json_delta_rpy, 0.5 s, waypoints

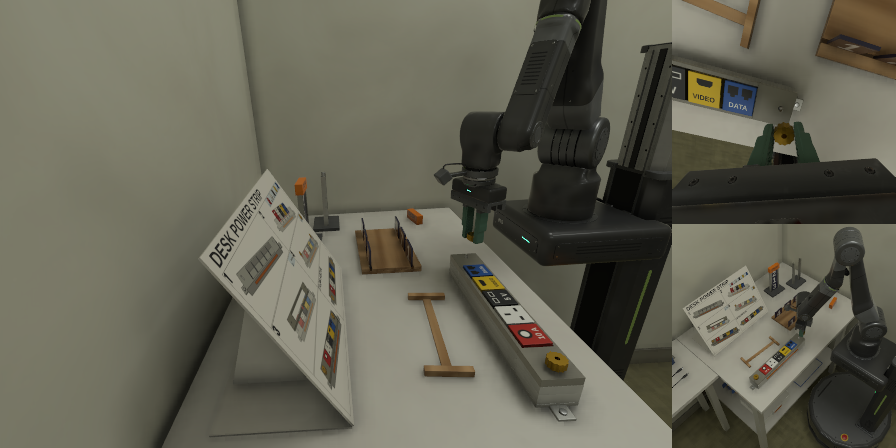R 343 137 102, 0 -1 -100, 33 -95 1, 24. Base. Camera 651 807 418, -1 -93 -37, -100 3 -6

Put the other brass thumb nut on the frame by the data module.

{"arm": {"position": {"x": 1.4, "y": 5.9, "z": -15.6}, "rotation": {"roll": 0.5, "pitch": 0.1, "yaw": 2.0}, "grip": 0.10}, "base": {"forward": 0.2, "left": -0.5, "turn_left": 0.0}}
